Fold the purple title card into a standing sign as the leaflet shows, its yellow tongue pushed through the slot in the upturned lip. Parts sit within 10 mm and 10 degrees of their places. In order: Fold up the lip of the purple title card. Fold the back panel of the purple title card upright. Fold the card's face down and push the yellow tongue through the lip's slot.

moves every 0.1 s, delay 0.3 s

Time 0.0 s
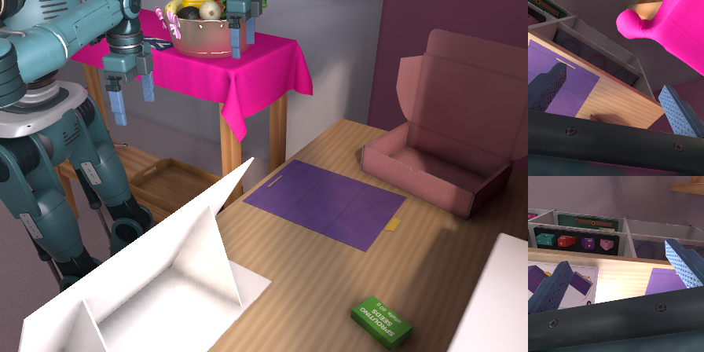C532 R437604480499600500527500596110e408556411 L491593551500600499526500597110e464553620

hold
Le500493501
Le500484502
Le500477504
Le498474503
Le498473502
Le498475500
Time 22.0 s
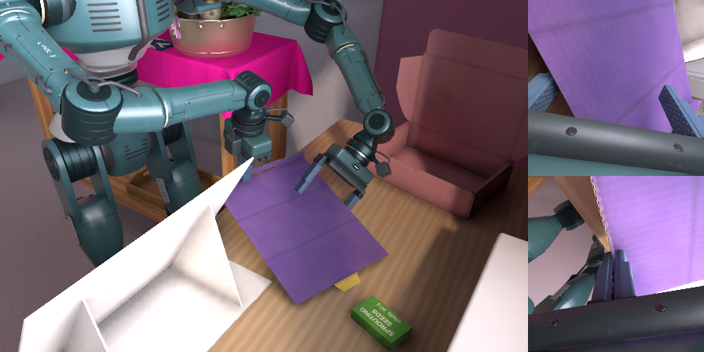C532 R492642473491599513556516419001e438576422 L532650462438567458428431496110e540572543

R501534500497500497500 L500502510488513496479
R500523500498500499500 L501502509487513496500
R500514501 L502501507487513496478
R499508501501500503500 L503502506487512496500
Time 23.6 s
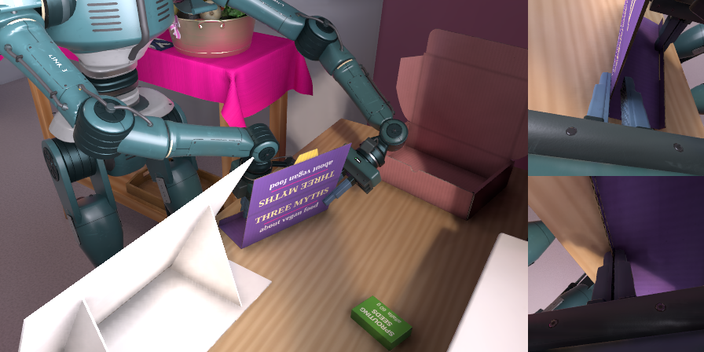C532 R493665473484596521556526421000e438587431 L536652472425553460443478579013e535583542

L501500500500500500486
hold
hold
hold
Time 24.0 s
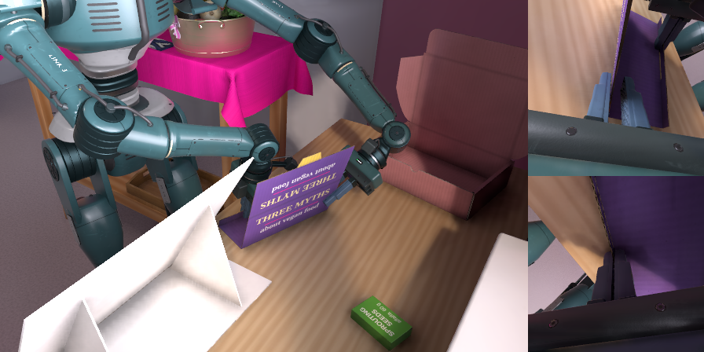C532 R493665473485596522556527421000e438587431 L536652471424552461445479581013e534584539

R499503500501500500526
hold
hold
hold
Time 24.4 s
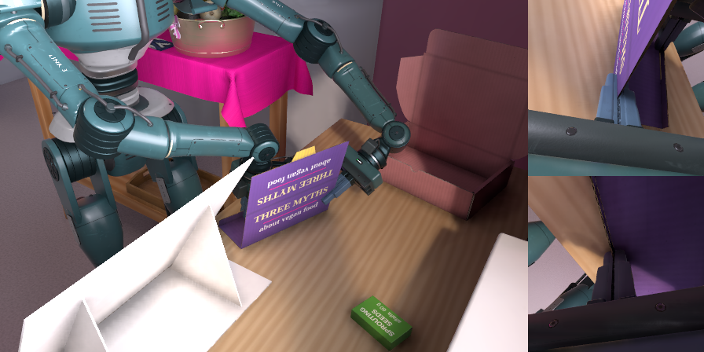C532 R493665473484596521555526421000e438587431 L536652471424552461444479580001e534584539

hold
hold
hold
R502505494500501500500
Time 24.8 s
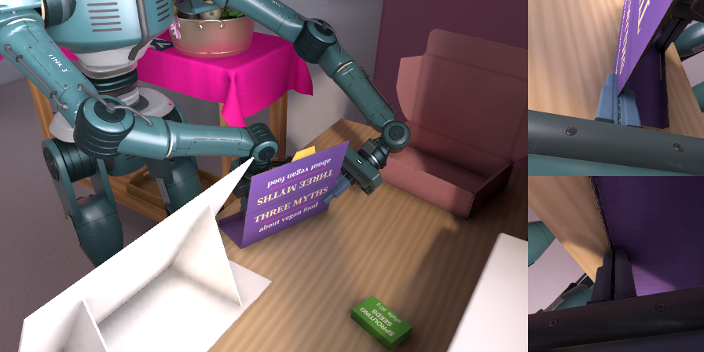C532 R492665473484596522555527421006e438587431 L536652471424552461444479580001e534584539

hold
hold
R503501493497500498516
R502491493494501496500
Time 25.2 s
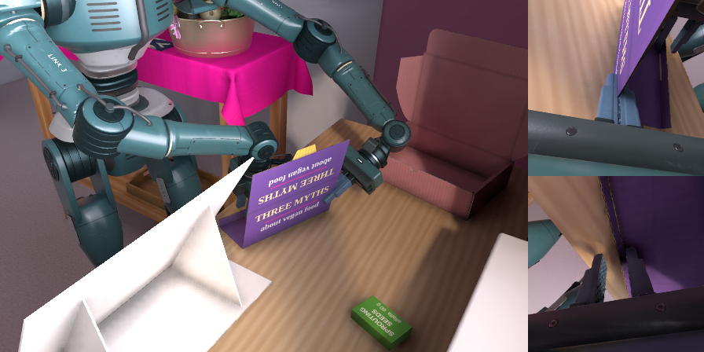C532 R492664475484596523555529422025e437587431 L537652471425552460443480580001e534584539

R502477494491501494500 L497501502500502500500
R499461501491500493500 L498500501498501498500
R499452502491500494500 L498500502496501497500
R499451502493500496500 L498501503494500496500
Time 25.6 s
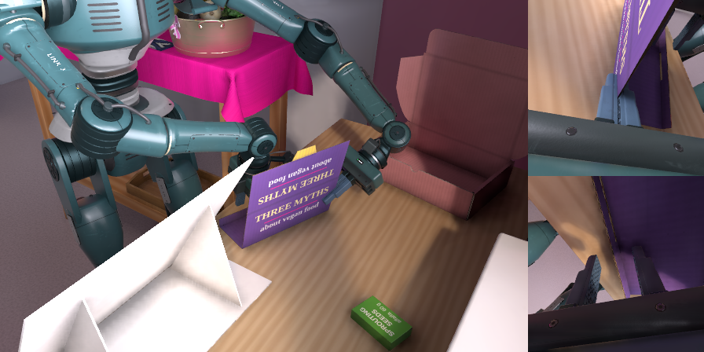C532 R492661473487597518556522420041e437586429 L536652471424552460444479580001e534584540

R500452501495500497500 L498502503494500496500
R500451501496500497500 L498503502494500496500
R502451500496500498500 L498503502495500496500
R505452498497500499500 L498504502495500496500
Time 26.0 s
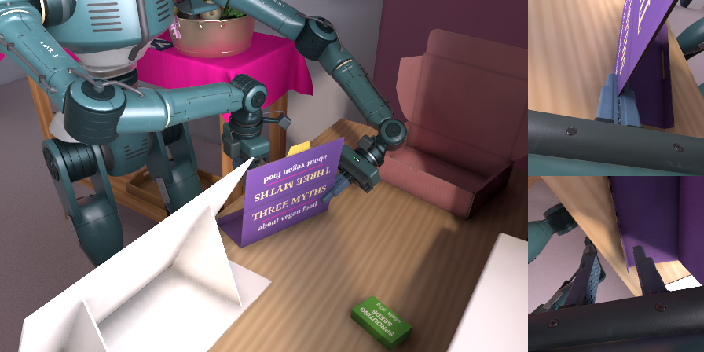C532 R492641474495600507557508418041e438576423 L536652472426552457443488582001e535583544

R510453496498499499500 L498505502496500497500
R515455493498499499500 L499505501497500498500
R523462489 L499505501
R533472485 L499505501499500499500
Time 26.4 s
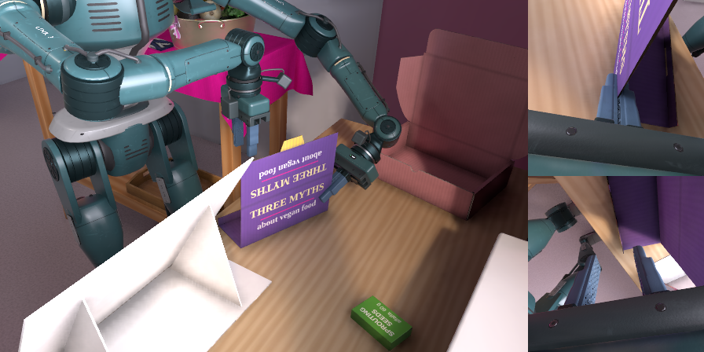C532 R494620473499600502557502418041e441565420 L535652473429553453443497582001e535583549

R535484484
R529495487
R519500491
R509501496
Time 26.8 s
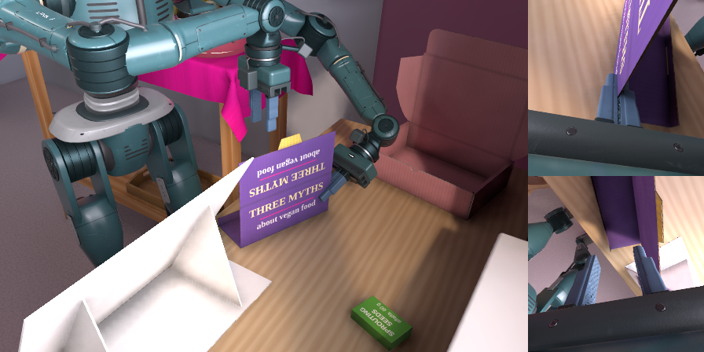C532 R505605468500600500557500418041e445555422 L535652473430553451443500582001e535583551

R503501499
hold
hold
R507506494500501500492 L501504501
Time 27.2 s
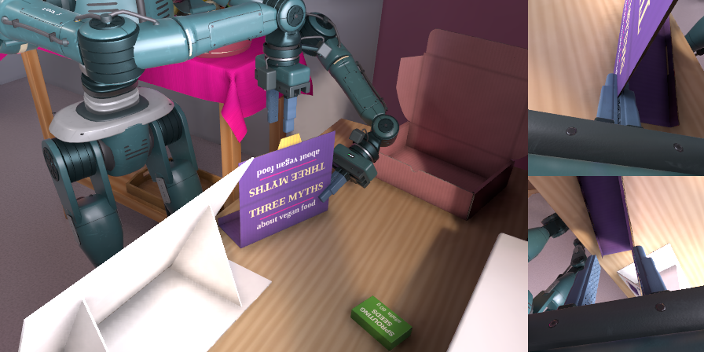C532 R512605465500600500558500418041e448553426 L535652473430553451443500582001e535583551

R513511488500501500476 L503502502
R512515489 L503502503
R507515493500500500484
R503510496
R501505498
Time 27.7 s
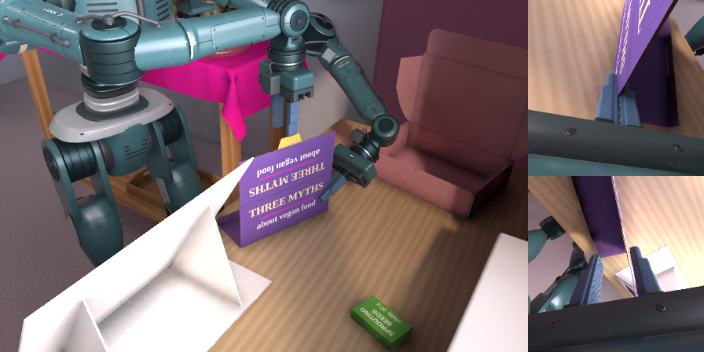C532 R514607462500600500557500418029e449554427 L535652473430553452443500582001e535583551

hold
hold
R500500500500500500487
hold
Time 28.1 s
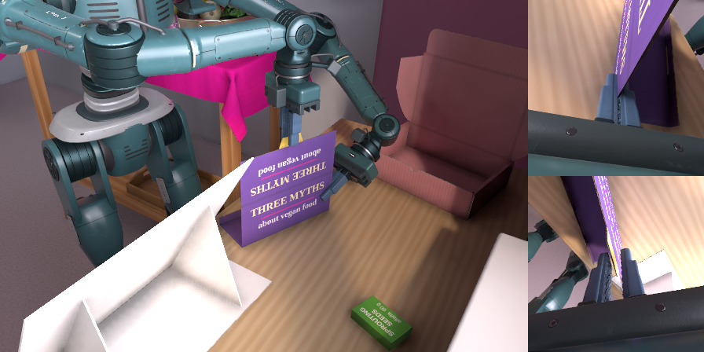C532 R516611460500600500557500418013e449556428 L536652474430553451443501582001e535583551

hold
hold
R500500501
R497500505
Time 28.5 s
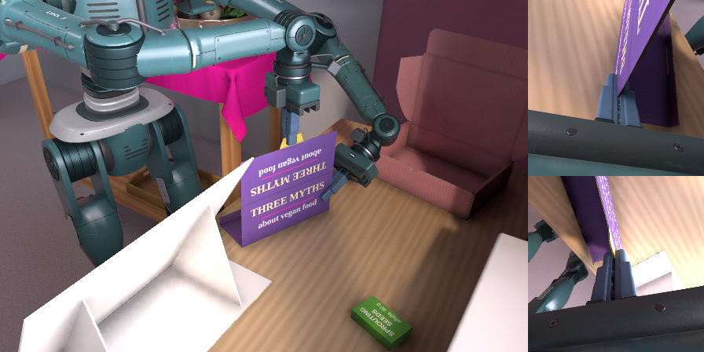C532 R516611460500600500557500418001e449556428 L536652474430553451443501582001e535583551

R492501511
R488504518
R485508522
R484512524500500500500
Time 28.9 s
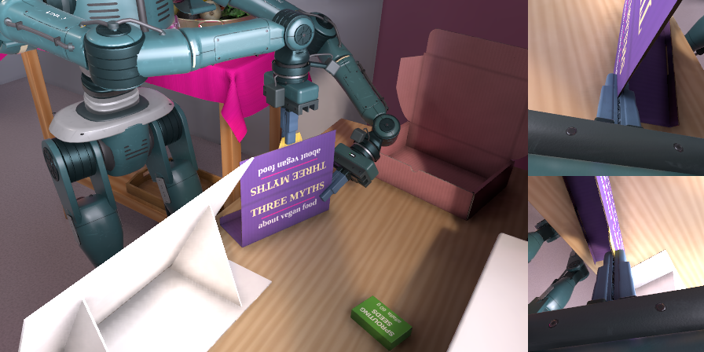C532 R515612462500600500557500418000e449556428 L536652474430553451443501582001e535583551

R485516523
R486520521e500515504
R488523518e498519504
R490527516e499517505 L500502500
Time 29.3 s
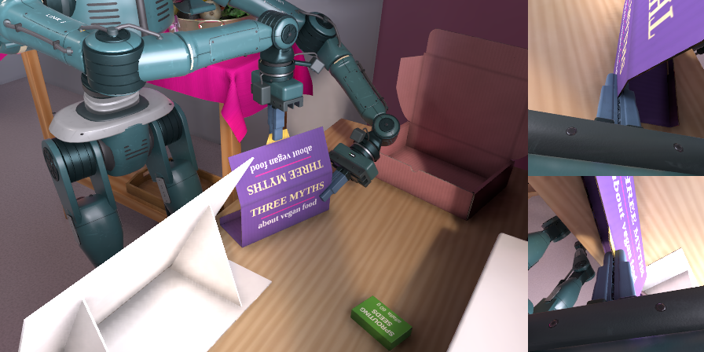C532 R509615471500600500557500418000e448558427 L536652474430553451443501582001e535583551

R492529513
R494530509
R496531507
R499532503
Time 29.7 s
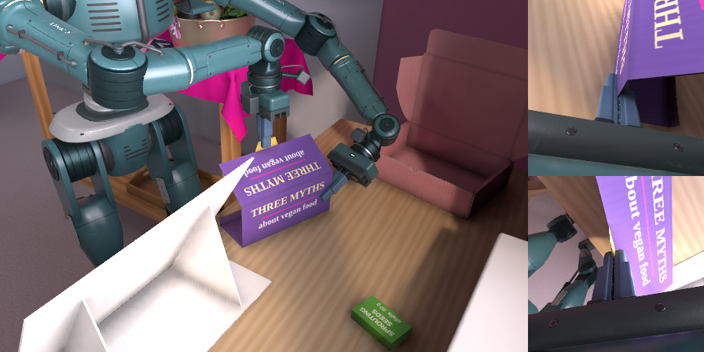C532 R503625479500600500557500418000e448564429 L536652474430553451443500582001e535583551

R501532500
R504531496
R506530493
R508529490
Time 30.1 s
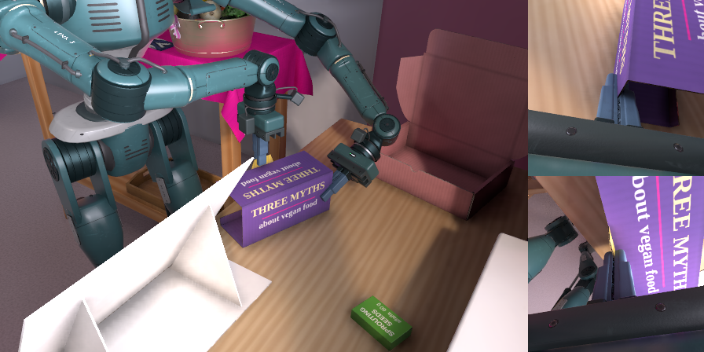C532 R501638482500600500557500418000e447571431 L536652474430553451443500582001e535583551

R509527488
R509520488
R507512491500500500520
R504506495
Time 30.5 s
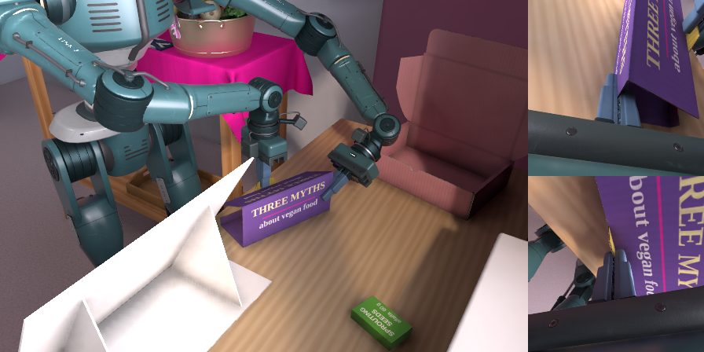C532 R503651479500600500557500418000e446576434 L536652474430553451443500582001e535583551

hold
hold
R499499500500501500525
R497494504
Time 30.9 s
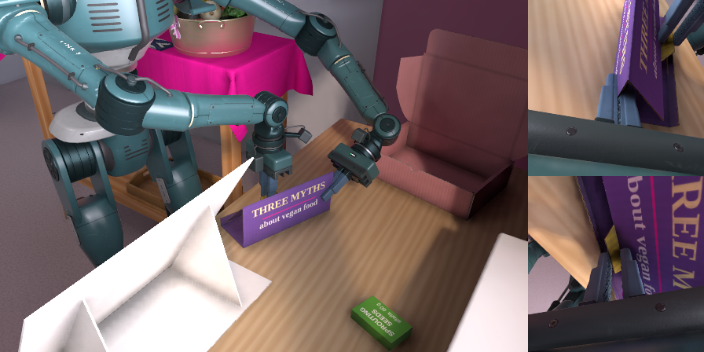C532 R506655476500600500557500418017e446579436 L536652474431553451443500582001e535583551

R496490506
R499495502 L498502501499501499500
R503504496 L498502502497501498500
R503508496 L497502503493501495500
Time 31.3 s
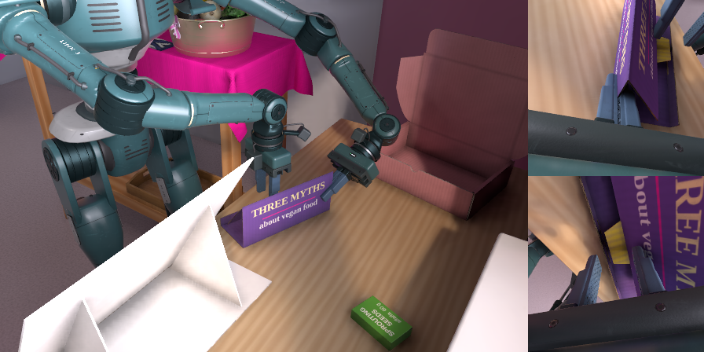C532 R505654477500600500557500418043e446578435 L536652474431553451443501582001e535583551

R501508499 L497502504491501493500
R499507502 L497502505491501493500
R499505502 L497502504492500495500
R499503501 L498502503496500497500
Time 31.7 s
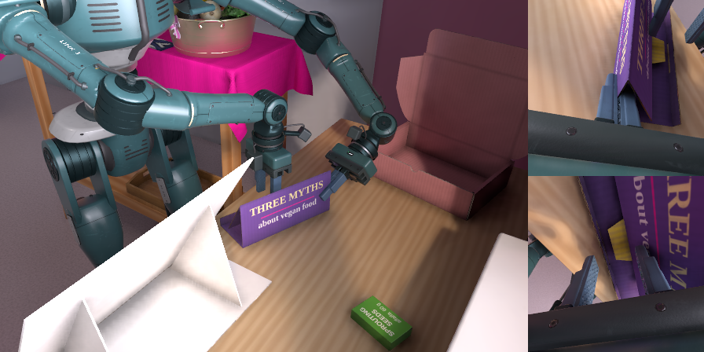C532 R505655476500600500556501417045e446578435 L535652475433553447443510582001e535583554

L499502501499501499500
hold
R500500500
hold
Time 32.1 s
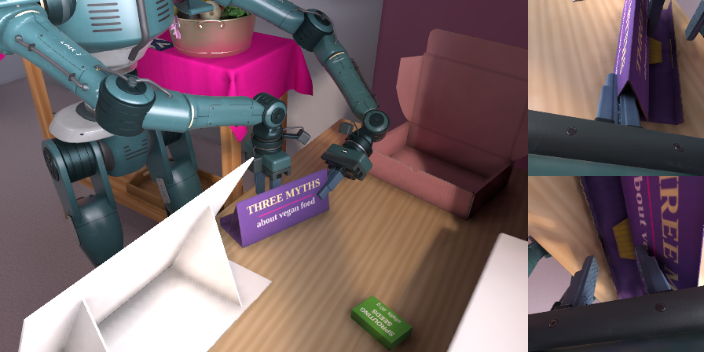C532 R505657477500600500557500418045e446579436 L535652476437552442444521580001e535583560

hold
hold
R499500500
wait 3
R498500502 L499502502498500498500
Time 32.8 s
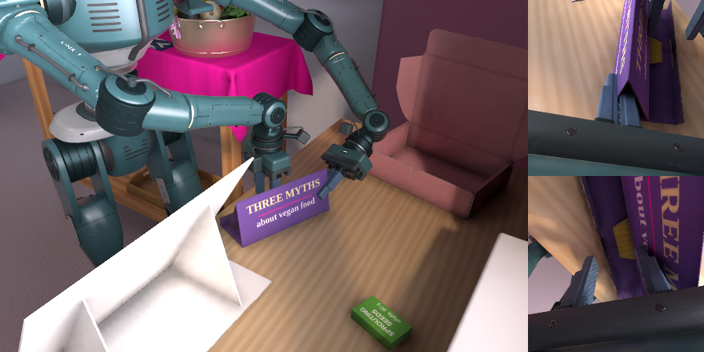C532 R505656477500600500557500418045e446580436 L535652476437552443444521580001e535583560

R496500505 L498502502496500497500
R496500506 L498503502496500497500
R498501504 L499502502497501498500
R499501503 L499502501498501499500
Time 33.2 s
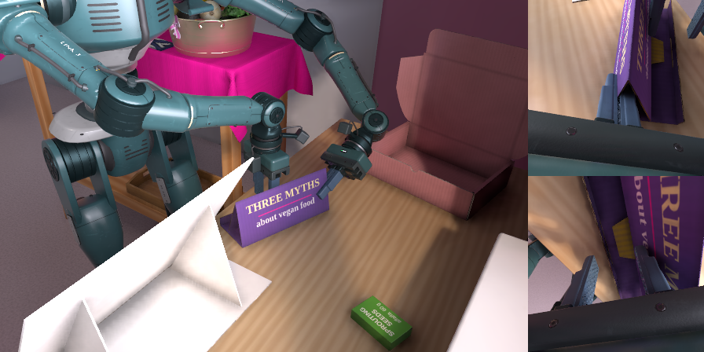C532 R504656477500600500557500418045e446580436 L534652476438551441444524580001e534583561

R498501502 L499502501498500499500
R498501503 L499502501498500498500
R498501503 L499502501498500498500
R498500504 L499503501498500499500
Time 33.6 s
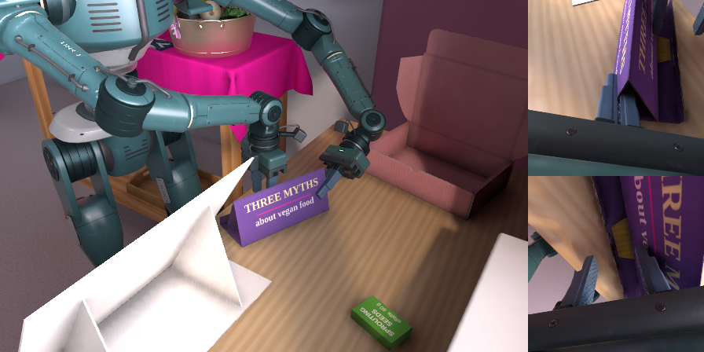C532 R503657479500600500556500417045e446580436 L534653477439550439446529579001e534584563

R498500503 L499502501498500498500
R498501503 L499503502497500498500
R498501503 L499503502497500498500
hold
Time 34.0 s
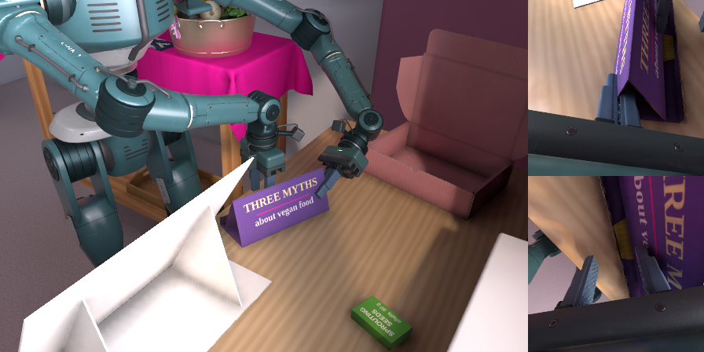C532 R502657481500600500556500417045e446580436 L534653477440550437446534577001e533584565

R499500501
hold
hold
L499502500500501500515
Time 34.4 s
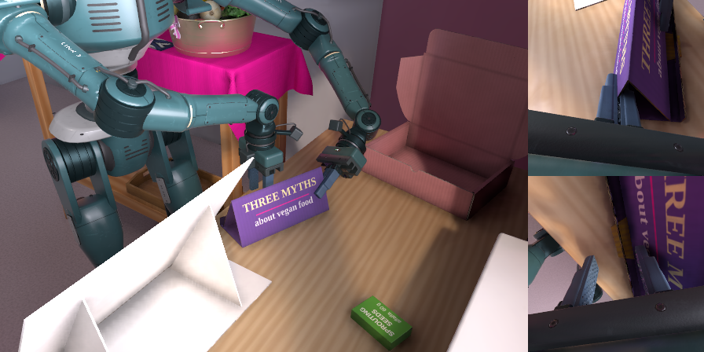C532 R501657482500600500557500418045e446580436 L534653477442549435447538576001e533585566

hold
hold
L500500500
R500499500 L501499501
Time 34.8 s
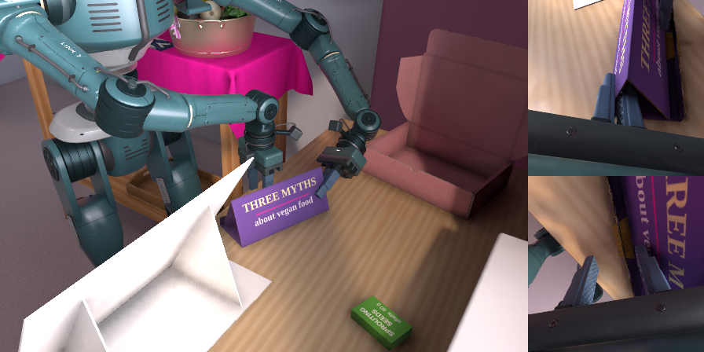C532 R501657482500600500557500418045e446580436 L533653477441549435448538576009e533585566

R497494503 L506495507
R493487507 L512490513
R490479509 L517486517502499501500
R488473509 L517486517504500503500e505486505
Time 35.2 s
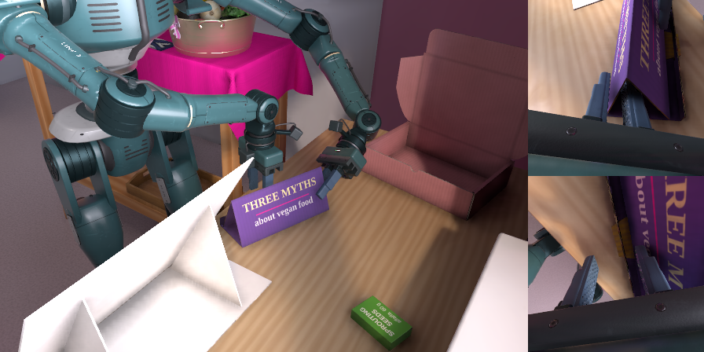C532 R501657482500600500556500417045e446580436 L534653478441549436448538576015e533585566

R487471507 L513495513508500505500
R487471506 L506505508511500507500
R487471505 L498515507512500509500
R487470505 L493519507513500509500
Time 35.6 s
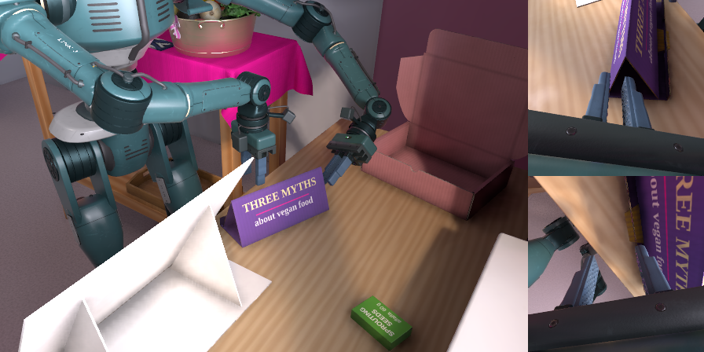C532 R496647486500600500556500417045e446577433 L541648485440550437446533578015e534580569

R487470504499500500500 L487519502513500509500
R488471503 L485516494512500508500
R490477503 L483514491508500505500
R494484502 L483511490503500501508
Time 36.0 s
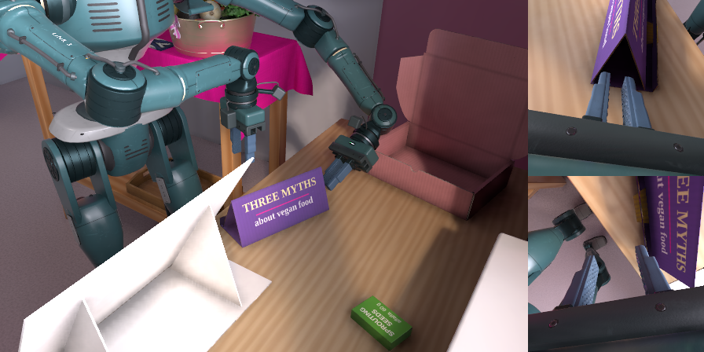C532 R491634488500600500556500417045e445572429 L539654488433553447444511582015e535582564

R496492501 L487507494
R499497500 L493503498500500500520
hold
hold
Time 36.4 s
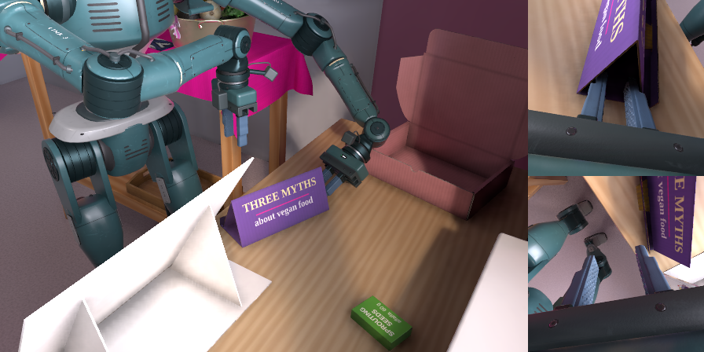C532 R487625489500600500556500417045e446567427 L532660484430553452443500582023e534585558

hold
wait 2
L500500500500500500490
L500500500500500500490
L500500500500500500490
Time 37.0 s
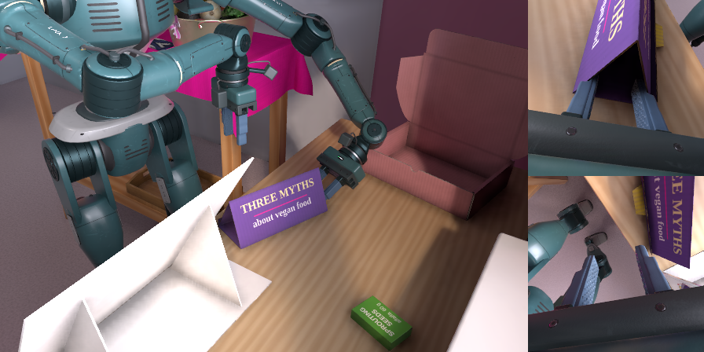C532 R487624489500600500556500417045e446567427 L531660484430553452443500582040e533586558

hold
L503498502
L508494505
L514489509
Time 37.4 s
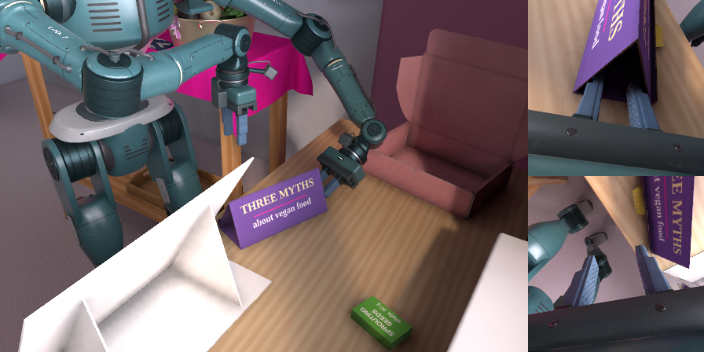C532 R487625489500600500556500417045e446567427 L531660484430553452443500582027e533586559

L520485514
L522476515
L520464513e509477515
L514454511500500500523e509472521
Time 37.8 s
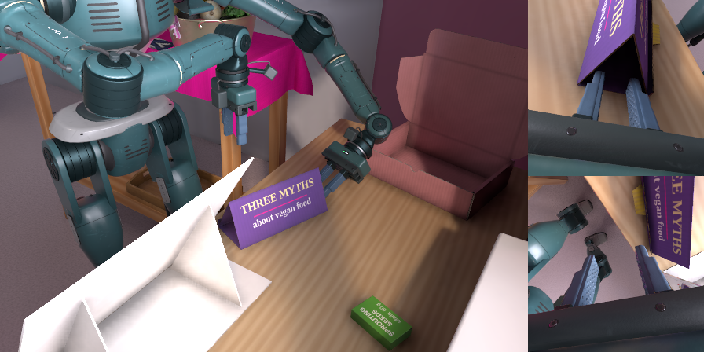C532 R487625489500600500556500417045e446567427 L535657487430553452443500582027e534584560

L507449512e505471527
Re499503500 L502448512e502472528
L499449510e500474526
L498456508e498479522
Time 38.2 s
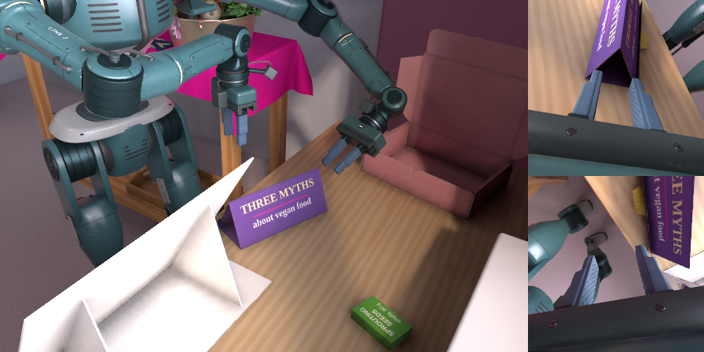C532 R487625489500600500556500417045e446567427 L543640492430553452443500582037e537575566

L498466506499500501500e498485515
L498480503
L499492501
hold
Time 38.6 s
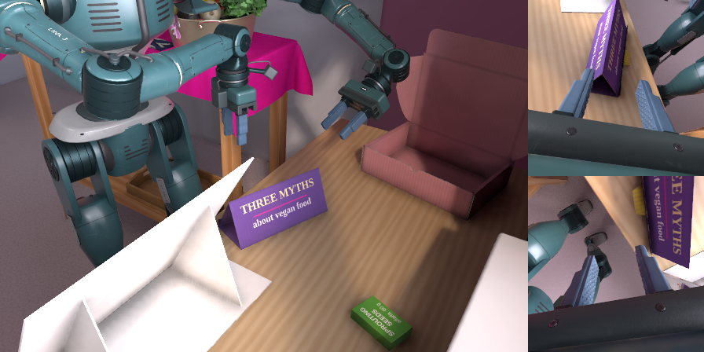C532 R487625489500600500556500417045e445568427 L542620497431554452443500582050e537564578

hold
hold
hold
hold
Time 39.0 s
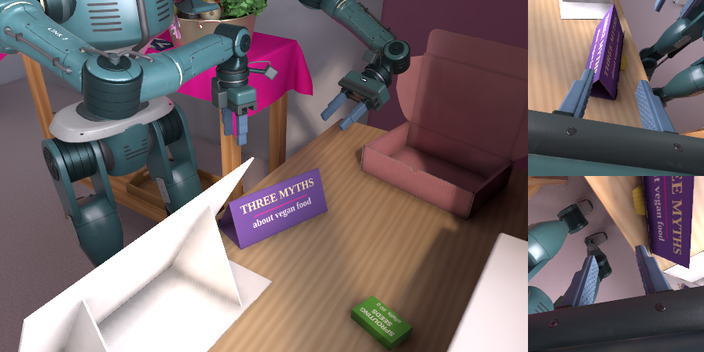C532 R487625489500600500556500417045e445567427 L542617497430553452443500582050e537562580

hold
hold
hold
hold
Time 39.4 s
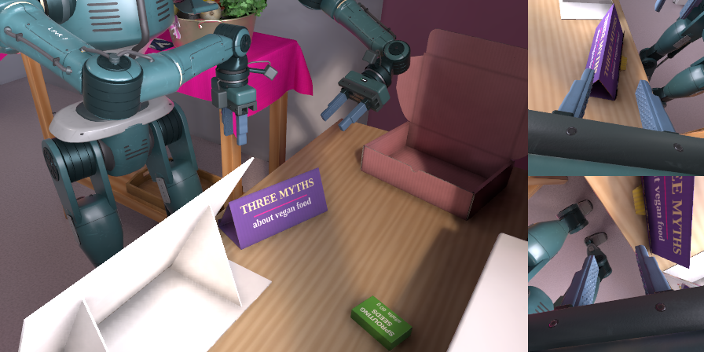C532 R487625489500600500556500417045e445567427 L542617497430553452443500582050e537562580

hold
hold
hold
hold
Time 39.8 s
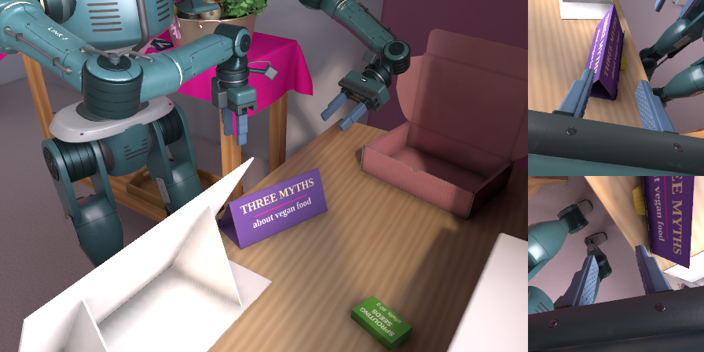C532 R487625489500600500556500417045e445567427 L542617497430553452443500582050e537562580

done
